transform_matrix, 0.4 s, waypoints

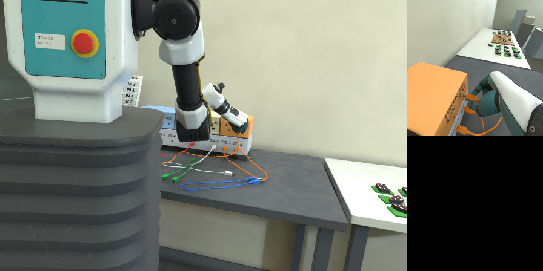R 570 -437 147, 52 -18 -83, -32 -95 1, 3, tips 16 34 124, 16 60 125, 7 45 62, -10 43 56, -22 42 50. Base. Camera -620 -225 395, 97 -5 -23, -4 -100 6
matrix: 0.792 -0.318 0.521 0.570 -0.261 -0.948 -0.182 -0.437 0.552 0.008 -0.834 0.147; gripper: 0.003; thumb: 0.016 0.034 0.124; index: 0.016 0.060 0.125; middle: 0.007 0.045 0.062; ring: -0.010 0.043 0.056; little: -0.022 0.042 0.050
base: 0.000 0.000 0.000

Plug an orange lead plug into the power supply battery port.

matrix: 0.778 -0.367 0.510 0.574 -0.303 -0.930 -0.208 -0.438 0.551 0.008 -0.834 0.147; gripper: 0.000; thumb: 0.018 0.051 0.118; index: 0.019 0.043 0.118; middle: 0.007 0.045 0.063; ring: -0.010 0.042 0.056; little: -0.021 0.041 0.052
base: 0.000 0.000 -0.001
